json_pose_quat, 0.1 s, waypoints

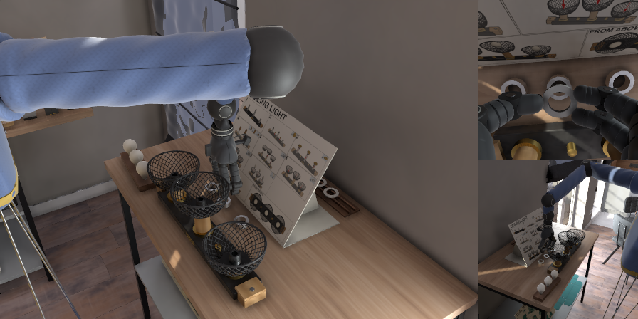R 682 -126 61, -2 0 -100, -16 -99 0, 34, tips 0 -29 159, 15 27 160, -15 28 160. Base. Camera 179 -1085 877, 42 72 -55, 86 -51 -2
{"arm": {"position": [0.682, -0.126, 0.061], "rotation": [0.001, 0.997, -0.082, -0.011], "gripper": 0.034, "thumb": [0.000, -0.029, 0.159], "index": [0.015, 0.027, 0.160], "middle": [-0.015, 0.028, 0.160]}, "base": [0.000, 0.000, 0.000]}

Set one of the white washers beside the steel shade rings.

{"arm": {"position": [0.680, -0.125, 0.058], "rotation": [-0.002, 0.997, -0.083, -0.010], "gripper": 0.019, "thumb": [0.000, -0.024, 0.156], "index": [0.015, 0.023, 0.158], "middle": [-0.015, 0.023, 0.158]}, "base": [0.000, 0.000, 0.001]}
